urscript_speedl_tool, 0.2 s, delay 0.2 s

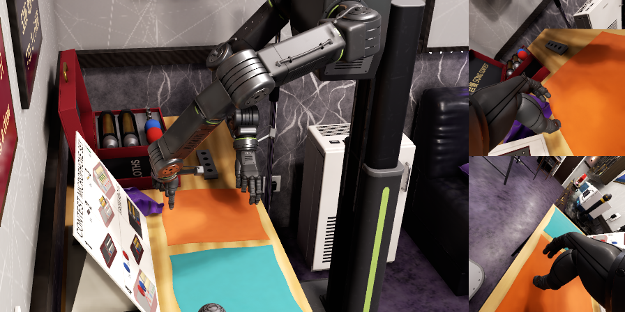R 72 852 1387, 0 100 0, 14 0 -99, 44, tips 12 11 104, 20 67 105, 5 67 105, -8 34 55, -17 33 50. L -136 855 1360, 0 100 1, 14 1 -99, 44, tips 13 -11 104, 20 -68 106, 5 -68 105, -8 -34 55, -18 -33 50. Base. Camera 911, 1 47 88, 100 -3 0

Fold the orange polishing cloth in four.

speedl(in_tool([0.000, -0.004, 0.052, 0.00, 0.00, 0.00]), a=5) # right
rq_move(117) # right
set_thumb([0.000, 0.000, 0.000]) # right
set_index([0.000, 0.000, 0.000]) # right
set_middle([0.000, 0.000, 0.000]) # right
set_ring([0.000, 0.000, 0.000]) # right
set_little([0.000, 0.000, 0.000]) # right
speedl(in_tool([0.002, -0.002, 0.045, -0.01, -0.01, 0.00]), a=5) # left
rq_move(116) # left
set_thumb([0.000, 0.000, 0.000]) # left
set_index([0.000, 0.000, 0.000]) # left
set_middle([0.000, 0.000, 0.000]) # left
set_ring([0.000, 0.000, 0.000]) # left
set_little([0.000, 0.000, 0.000]) # left
set_base([0.000, 0.000, 0.00])
